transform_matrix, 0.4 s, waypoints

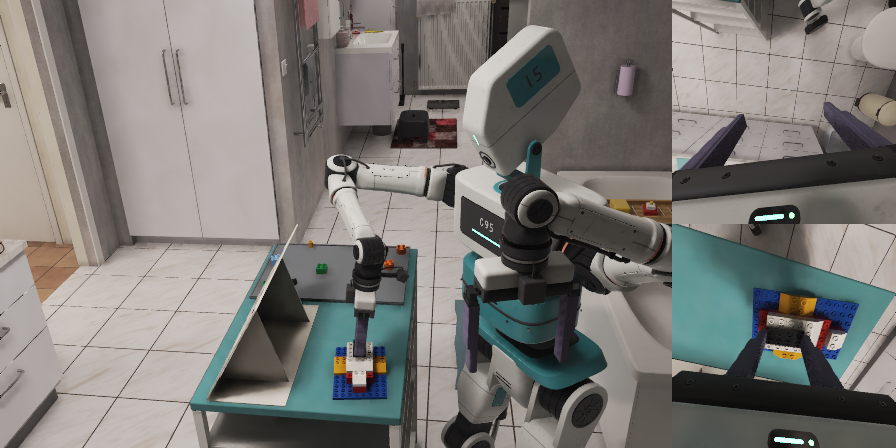R 414 -131 68, 11 -6 -99, 47 88 0, 57. L 419 421 400, 0 0 -100, -94 34 0, 128. Base. Camera 971 1015 1016, -37 -82 -44, -90 43 -6
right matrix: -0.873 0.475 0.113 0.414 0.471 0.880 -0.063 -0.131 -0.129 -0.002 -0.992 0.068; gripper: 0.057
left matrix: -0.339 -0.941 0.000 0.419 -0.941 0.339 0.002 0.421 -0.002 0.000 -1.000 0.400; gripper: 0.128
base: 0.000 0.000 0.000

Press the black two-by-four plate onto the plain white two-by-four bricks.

right matrix: -0.872 0.476 0.111 0.414 0.472 0.879 -0.064 -0.131 -0.128 -0.004 -0.992 0.049; gripper: 0.047
left matrix: -0.339 -0.941 0.000 0.420 -0.941 0.339 0.002 0.421 -0.002 0.001 -1.000 0.399
